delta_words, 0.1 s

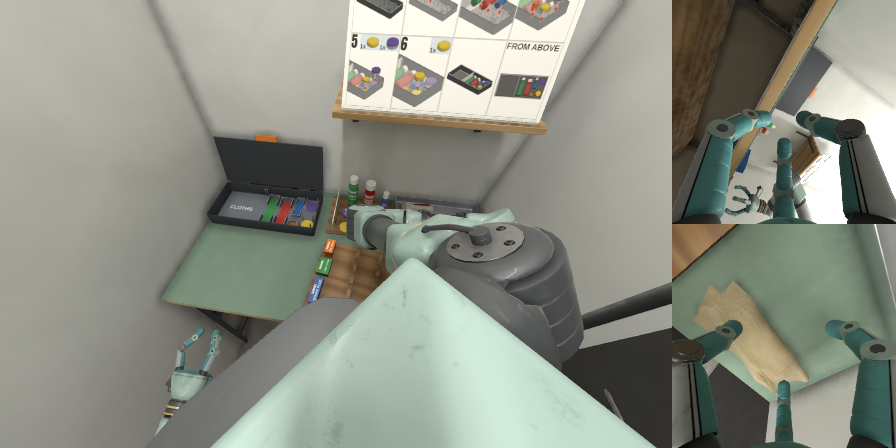R 346 642 303, 0 100 0, 96 0 26, 103, tips 0 -60 147, 52 30 147, -51 30 147. L -361 726 159, 12 0 99, -87 -49 10, 33, tips 0 25 147, 21 -12 147, -22 -12 147. Base. Head -42 52. Camera 1538, 0 79 61, 100 0 0

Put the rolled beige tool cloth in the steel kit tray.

R right 3 near 16 open 1t500500500i501500500m500500500 L right 0 tipaway 0 open 1t500500500i500500500m500500500 B500500500
